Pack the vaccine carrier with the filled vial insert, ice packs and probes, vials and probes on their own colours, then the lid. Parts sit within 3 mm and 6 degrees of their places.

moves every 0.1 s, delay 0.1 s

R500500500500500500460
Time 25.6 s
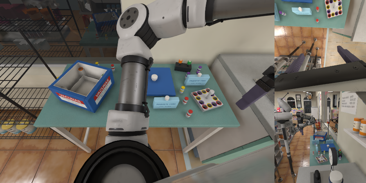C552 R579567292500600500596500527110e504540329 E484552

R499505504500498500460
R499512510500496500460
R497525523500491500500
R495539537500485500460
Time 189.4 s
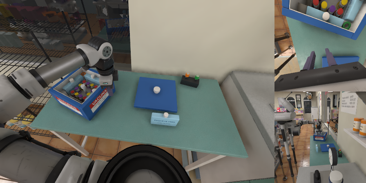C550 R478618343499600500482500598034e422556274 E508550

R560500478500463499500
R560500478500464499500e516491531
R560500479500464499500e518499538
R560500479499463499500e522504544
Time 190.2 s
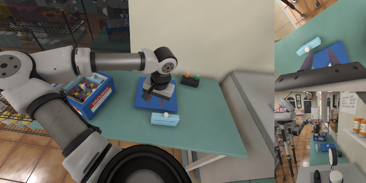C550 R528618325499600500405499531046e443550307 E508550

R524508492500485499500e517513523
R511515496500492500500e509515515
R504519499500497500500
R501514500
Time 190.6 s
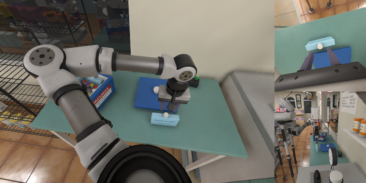C550 R538623321500600500401500512046e448555314 E508550

R500507500
R500503500
hold
hold
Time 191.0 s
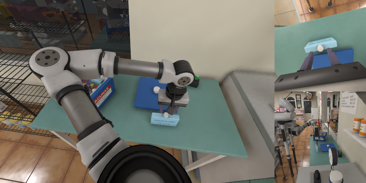C550 R538626321500600500401500512046e448556314 E508550

hold
R499507499
R499515499
R499516499
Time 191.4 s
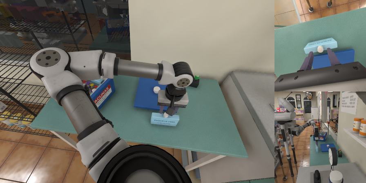C550 R537629321500600500401500512046e448557315 E508550

R499513499500500500463
R500508500
R500504500
hold
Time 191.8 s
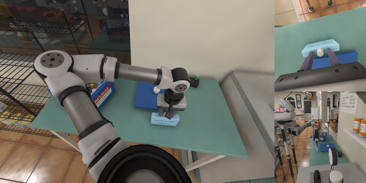C550 R537633321500600500401500512039e448559315 E508550

R500500500
hold
hold
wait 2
R499493501
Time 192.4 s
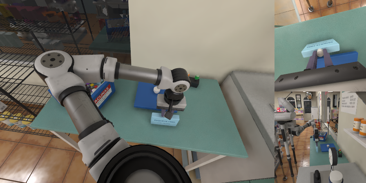C550 R537633321500600500401500512021e448559315 E508550

R496484502
R487470504500501500500
R476457508500502500500
R463450513500503500500
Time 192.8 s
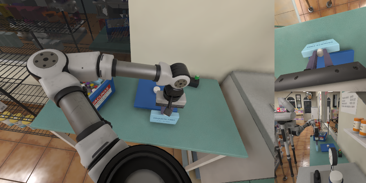C550 R533624322500600500401500513021e442554308 E508550

R453448516500504500500e467497458
R447452517500505500500e470502458
R445459518500505500500
R444472517500505500500
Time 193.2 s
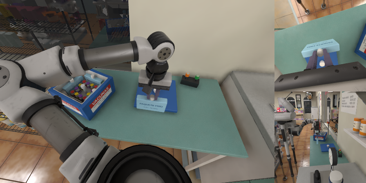C550 R513603329500600500402500519021e429554290 E508550

R444485516500505500500e481509466
R443495515500505501500e485500463
R443499515500505501500e487500465
R443500513500505500500e490501468
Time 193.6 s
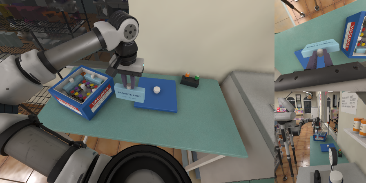C550 R488597336500600500404500527021e422555274 E508550

R443500512500505500500e493496470
R442500512500505501500e494500475
R442499511500505501500e494507481
R443500510500505500500e497499481
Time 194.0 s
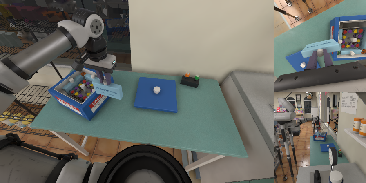C550 R463597342500600499406500534021e419557264 E508550

R443500508500505500500e500491483
R442499507501505501500
R443500507501505501500
R446500506500505500500
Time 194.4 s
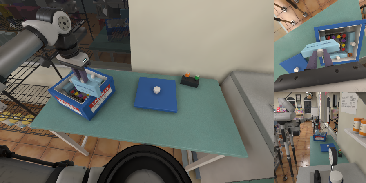C550 R438597345500600500409500541021e419556258 E508550

R451500504500504500500
R463500503500503500500
R476500502
R489502502500501501500
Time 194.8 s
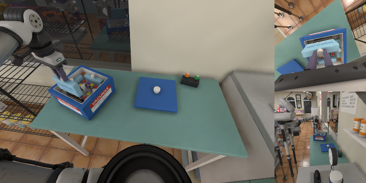C550 R419597346501600500411501546021e418558258 E508550

R496503501
R499504500
R500504500
hold
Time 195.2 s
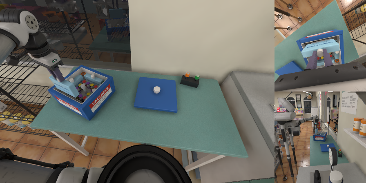C550 R417599347500600500412500547021e418559258 E508550

hold
hold
R501502500
R500507500
R500514500
